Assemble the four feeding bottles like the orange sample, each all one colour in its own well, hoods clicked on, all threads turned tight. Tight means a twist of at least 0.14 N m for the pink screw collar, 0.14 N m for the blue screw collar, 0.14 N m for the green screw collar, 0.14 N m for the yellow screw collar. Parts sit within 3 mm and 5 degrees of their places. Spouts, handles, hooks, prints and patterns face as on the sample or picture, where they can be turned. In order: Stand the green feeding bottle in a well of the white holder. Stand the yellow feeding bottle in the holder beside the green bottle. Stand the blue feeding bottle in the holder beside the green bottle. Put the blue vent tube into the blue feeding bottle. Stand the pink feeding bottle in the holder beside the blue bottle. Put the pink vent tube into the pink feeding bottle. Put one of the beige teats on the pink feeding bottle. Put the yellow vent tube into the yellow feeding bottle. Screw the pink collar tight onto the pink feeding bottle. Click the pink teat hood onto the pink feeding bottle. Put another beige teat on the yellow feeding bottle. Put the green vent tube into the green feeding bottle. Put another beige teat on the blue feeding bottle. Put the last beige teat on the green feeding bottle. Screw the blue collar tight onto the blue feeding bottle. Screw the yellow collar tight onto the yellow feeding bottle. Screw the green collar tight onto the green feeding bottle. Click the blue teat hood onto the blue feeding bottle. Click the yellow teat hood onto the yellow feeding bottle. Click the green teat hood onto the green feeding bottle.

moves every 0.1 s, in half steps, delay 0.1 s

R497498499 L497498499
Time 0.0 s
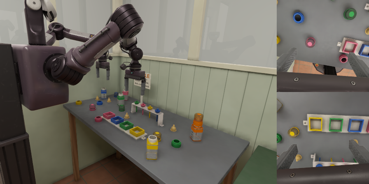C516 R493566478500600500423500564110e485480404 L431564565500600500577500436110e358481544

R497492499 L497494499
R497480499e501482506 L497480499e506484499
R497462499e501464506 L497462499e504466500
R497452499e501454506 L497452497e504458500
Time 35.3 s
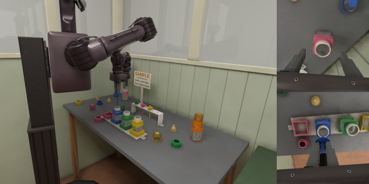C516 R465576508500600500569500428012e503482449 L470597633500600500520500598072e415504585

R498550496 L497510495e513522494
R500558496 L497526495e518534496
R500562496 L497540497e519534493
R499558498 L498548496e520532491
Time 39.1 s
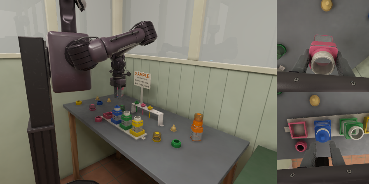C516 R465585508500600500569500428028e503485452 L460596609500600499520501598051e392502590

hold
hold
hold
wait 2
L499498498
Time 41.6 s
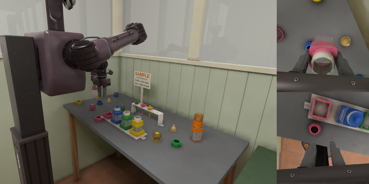C516 R440584510500600500588500453028e493485468 L404596604500600500489500599051e345502566

R528504507 L516498473500480500500
R550510517 L528500452503462501500
R571512525 L538498430501446502500
R588514530 L548496412500432500500
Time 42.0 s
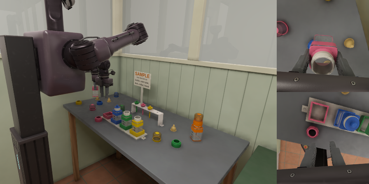C516 R445586512500600500588500453028e495486466 L407596599500600500473500596051e345502566

R599516534 L555498400500422500500
R605516538 L555498395500416500500e536498507
R608516539 L555498395500416500500e552488507
R607516537 L556498397500416500500e558488506
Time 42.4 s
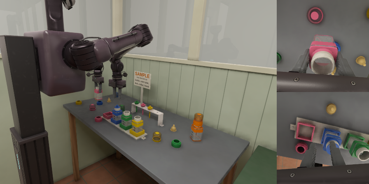C516 R467589520500600500588500453028e500488462 L419596578500600501426499567051e350503567

R607516537 L556498397500416500500e568486504
R607516537 L556498397499416498500e577490500
R603516538 L558498396499416498500e586488496
R592514533 L556498397500416500500e591494491
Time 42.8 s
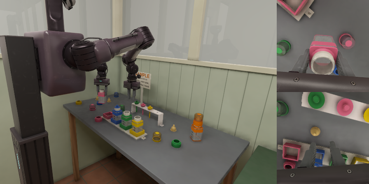C516 R491593530500600500588500453028e501491462 L432596556500600501400500510051e364500568

R576510527 L554500398498418501500e592490484
R552508518 L550510407497426499500e586500480
R531504510e493526514 L541520422500436500500e575516481
R512502503e497520508 L527526444500454500500
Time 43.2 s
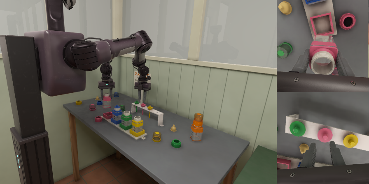C516 R508596536500600500588500453028e499495467 L444597534500600500412500452051e383499565

Re498512505 L517524466500472500500
L509512485
L500504496499496498500
hold
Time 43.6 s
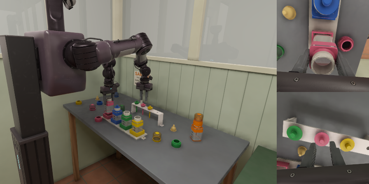C516 R510597537500600500588500453028e499497467 L448602526499600500426499432051e392503562

R497498497
hold
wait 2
L498498501
hold
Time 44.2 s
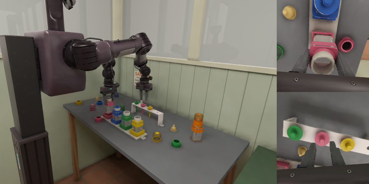C516 R510597537500600500588500453028e499497467 L448602526500600499427499432051e392503562

hold
hold
L499506498
L499514498502500499500
L499516498
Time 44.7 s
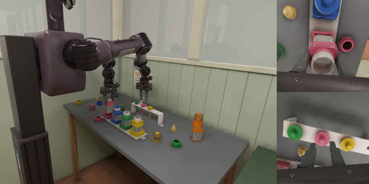C516 R510597537500600500588500453028e499497467 L448603526500600499427499432051e392503562

R498500496 L499514498
R497508499 L497514499
R496518500 L497516499
R497526499 L499518498
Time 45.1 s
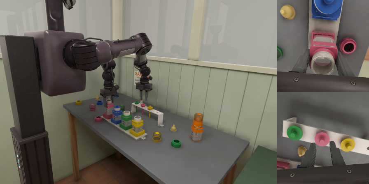C516 R510597537500600500588500453028e499498467 L448606526500600500427500432051e392505562

R499528498 L498520496
R499524498 L497516497
R498516496500500500481 L497512497498500501515
R498506496
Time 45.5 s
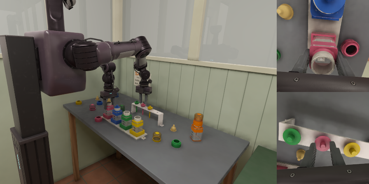C516 R510603537500600500588500453028e499502469 L448610526500600501427501432051e393508562

hold
L498500496
hold
hold
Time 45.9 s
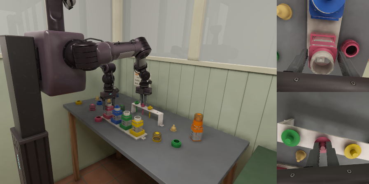C516 R510604537500600500588500453013e498502469 L448611526500600500427500432066e393509562

L499496498
R498500496500500500496 L499486498
R498498496500500500504 L497470499
L497446499
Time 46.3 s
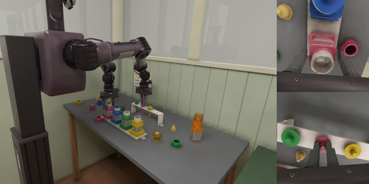C516 R510604537500600500588500453013e498502469 L448609526500600500427500432066e393508562

R498496496 L498428501e489458501
R497484497 L499432507e493446494
R499468498 L496448520501500502484e489446494
R499442498 L490470544e473468504
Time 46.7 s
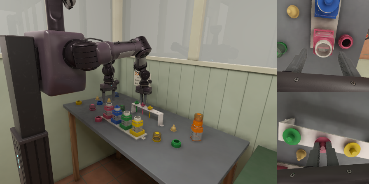C516 R509602537500600500588500453013e499501469 L448596528500600500427500432066e390499562

R497416499 L486488570500500500500e459490512
R492400497 L482498594e452500515
R485398496 L480498610e451500514
R465416490 L478498616e456496509
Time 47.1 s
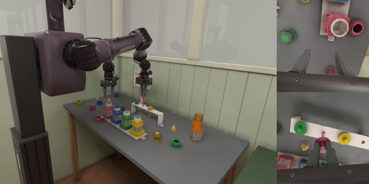C516 R509584537500600500588500453013e499492466 L445593545500600500427499432050e382495564

R441438485 L478500616
R414464480 L480498615
R393484479 L480500615
R384496476e488484503 L478506616
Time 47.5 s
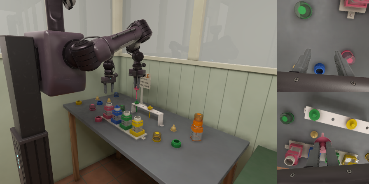C516 R493572534500600500588500453013e498483462 L441593571500600499427499432050e373495566

R379500476e483486510 L477516614
R376500475 L481534612
R381500475 L481554608e537554503
R393504479 L484568595e541570503
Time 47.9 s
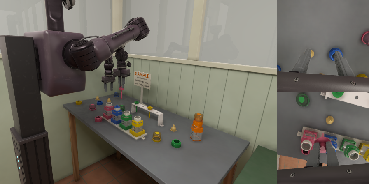C516 R467572530501600500588499453013e495480463 L436599597500600499427499432050e374498566

R409508480501500502500 L486572579e553574496
R435516484 L490554555e550556490
R462520489 L494532531
R481512493 L501514511
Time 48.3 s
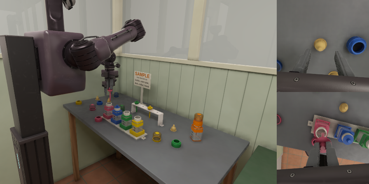C516 R449575527500600500588500453013e491481468 L433613614500600499427499432050e383511566

hold
hold
hold
R501500497 L498498496
hold
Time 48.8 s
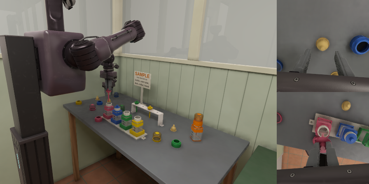C516 R448576526500600500588500453013e490482469 L433614615500600500427500432050e385513565

R500508496
R500522496
R501540497 L500504496
R501554497 L500516496
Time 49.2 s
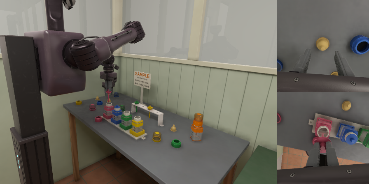C516 R448579526500600500588500453013e490484470 L433614615500600500427500432050e385513565

R501562497 L500528496
R501560497 L500534496
R500552496 L498536496
R500538496 L498532496502500499500
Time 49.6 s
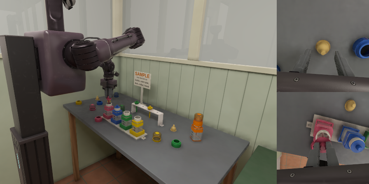C516 R448592526500600500588500453013e491491473 L433620615500600500427499432050e387517564

R500526496 L497526495
R498518496 L497518495
R499512498500500500515 L498510496500500500476
R501504497
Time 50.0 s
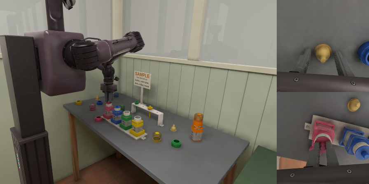C516 R448599526500600500588500453013e490495475 L433627615500600500427500432050e389522563

hold
L497498495
hold
hold
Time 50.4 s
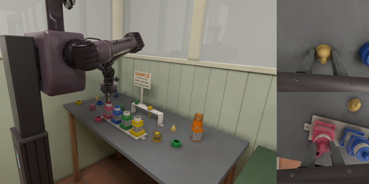C516 R448599526500600500588500453028e490496475 L433627615500600500427500432029e390523563

R499492498 L499492487
R499480498 L502484475500496500496
R505468496 L506470455500492500500
R514460496 L510452430500486500500
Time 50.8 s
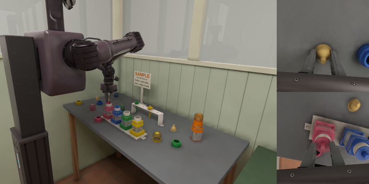C516 R448598526500600500588500453028e490495474 L434626613500600500428500431029e387521564

R532464494500500500503e511474482 L512438406500482500500
R557478494 L517432393500480500500
R581492494 L520432385498480501500
R603498494 L522432384498478501500
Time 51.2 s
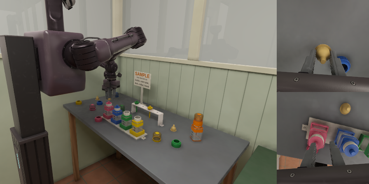C516 R455591526500600500588500453030e494490470 L436614595501600501437501422029e374512568

R613500497 L520432385498478501500e496466500
R614500494 L520432385498478501500e511446495
R614500494 L519432383498478501500e528438489
R614498494 L516434382499478503500e531438486
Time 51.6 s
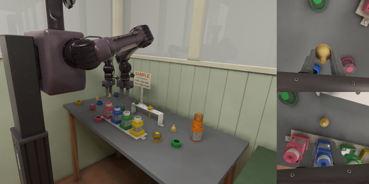C516 R479591526500600500588500453031e501489461 L441599570501600501451501413029e372504568

R614496494 L518442382498476501500e543450483
R613500492 L519460379498476501500e552454478
R606504495 L518484386498478501500e558470478
R592518495e509534505 L515512398498480501500e560500481
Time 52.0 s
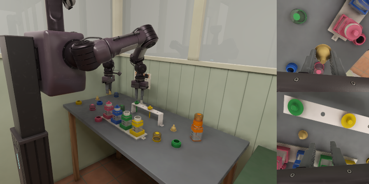C516 R505591525500600500588500453031e505489456 L445587545500600501467501406029e379491564

R569526497e509546509 L512528422498484501500
R545526497e506540508 L509526447500490500500
R522516499e502528508 L503516472
R505506497 L498506490499498498500
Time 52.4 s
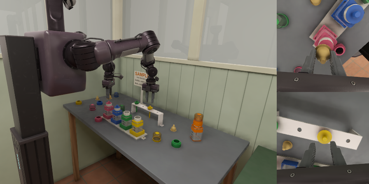C516 R521596524499600500588501453031e507496456 L449591527499600500478500402029e390493561

hold
hold
hold
hold
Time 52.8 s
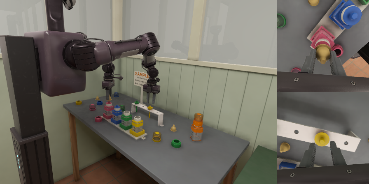C516 R522597524500600500588500453031e508497456 L448592526500600500479500402029e390493561

L499498498
R496498500
hold
hold
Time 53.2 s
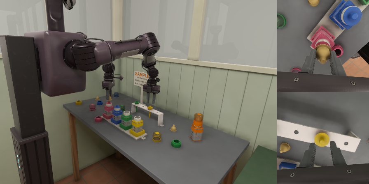C516 R522597524500600500588500453031e508497456 L449592526500600500479500402029e391493561

hold
R497508497 L497506499
R497516497 L497514499
R497526499 L497518499
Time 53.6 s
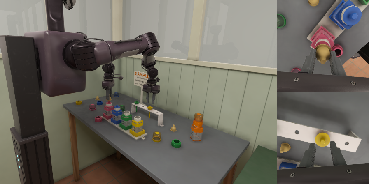C516 R522597524500600500588500453031e508498456 L448593526500600500479500402029e391494561

R497530499 L498518501
R499524498 L497518499
R499516498 L498516496
L499508498
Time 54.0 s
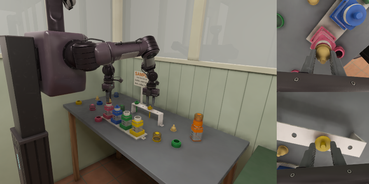C516 R522603525500600500588500453031e508501457 L448597526500600500479500402029e391496561

hold
hold
R497498497500500500479 L497500499500500500519
hold
hold
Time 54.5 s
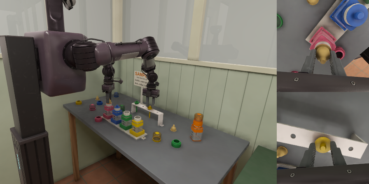C516 R521604524500600500588500453031e508502457 L448598526500600500479500402029e392497561

hold
hold
R499498498500500500495
R499496498 L497496499
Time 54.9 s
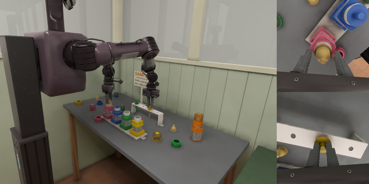C516 R521605524500600500588500453013e508502457 L448598526500600500479500402048e392497561

R497486499 L497486499
R497472499 L499474498
R498446496 L497452497500498500500
R498424496 L493430494500494500522e485460496
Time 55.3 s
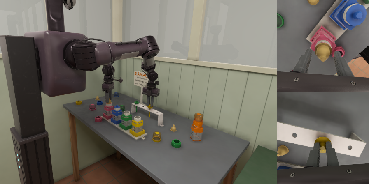C516 R522602525500600500588500453013e508500457 L448596526500600500479500402048e391496561

R497412497 L489424490502488499500e484442490
R495418498 L483432486500482500500e482448489
R499440498 L476460482500474500500e484472494
R499462498 L473492479500468500500
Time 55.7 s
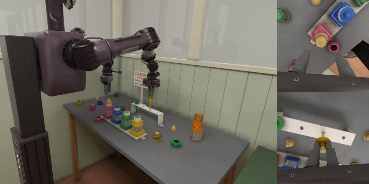C516 R521584524500600500588500453013e507491454 L446581524500600500488500401060e387485560

R500482500 L472530478500466500500
L472558478498468501500
R497500499 L470578478498468501500
L470586478500466500500
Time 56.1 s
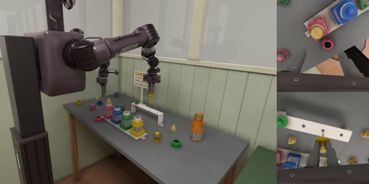C516 R522579525500600500588500453013e506489454 L440586520500600500513500401070e386489561

L469590477502466499500
L472588478502470499500
L478580481500476500500
L483568488500482500500
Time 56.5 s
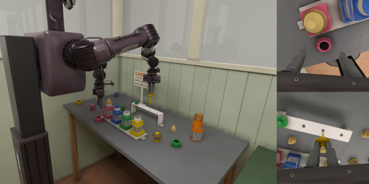C516 R521579525500600500588500453013e507488454 L434605515500600500537501407070e390502563

L490548492500488500500
L494530496
L497512497
hold
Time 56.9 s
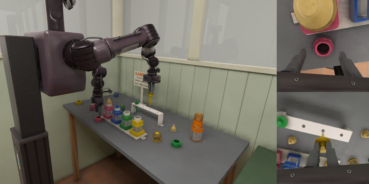C516 R522580525500600500588500453013e507488454 L432617514499600500546501411070e392511563

L499498498
hold
R498498496
R494492487 L499500498
R489484476 L499504498499500498500
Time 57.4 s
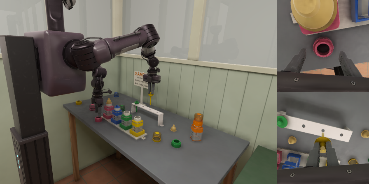C516 R521580524500600500588500453013e507488453 L432617514499600500546500411070e392511563

R480474456 L499518498
R472468434 L499532498e499532498
R465472415 L499536498e494542501
R460480404 L499532498e496534500
